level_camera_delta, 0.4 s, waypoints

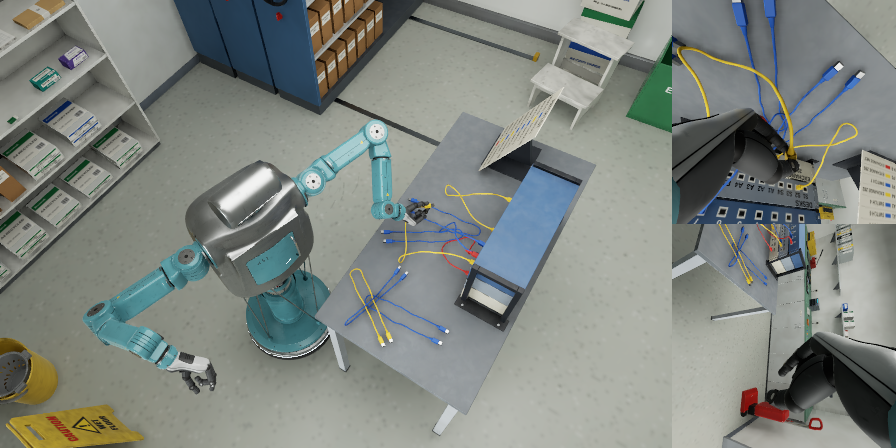R -490 1345 298, 9 82 -56, 99 0 15, 15, tips 15 26 124, 15 68 126, 6 44 74. L 221 1573 1021, 83 6 55, -20 -90 39, 1, tips 16 -35 124, 17 -58 125, 7 -45 63. Base. Camera 2526, -7 85 52, 100 9 0

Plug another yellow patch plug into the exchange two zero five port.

R500500500500500500501t500499500i500500500m500500500 L503503447536534509499t501490497i502511496m500500500 B500500500
